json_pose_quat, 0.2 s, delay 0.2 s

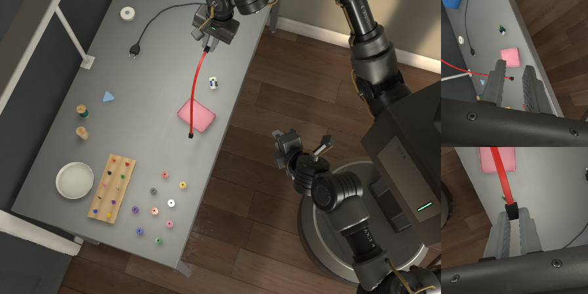R 437 -562 304, 23 -4 -97, 60 -78 18, 13. L 396 -235 297, -6 -70 -71, 5 71 -71, 22. Camera 691 89 1472, -12 -30 -95, -90 44 -2
{"right": {"position": [0.437, -0.562, 0.304], "rotation": [0.057, 0.938, 0.324, 0.105], "gripper": 0.013}, "left": {"position": [0.396, -0.235, 0.297], "rotation": [0.020, -0.033, -0.924, 0.381], "gripper": 0.022}}

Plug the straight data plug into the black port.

{"right": {"position": [0.404, -0.453, 0.303], "rotation": [-0.096, 0.933, 0.328, 0.114], "gripper": 0.000}, "left": {"position": [0.384, -0.271, 0.321], "rotation": [0.020, -0.038, -0.892, 0.451]}}
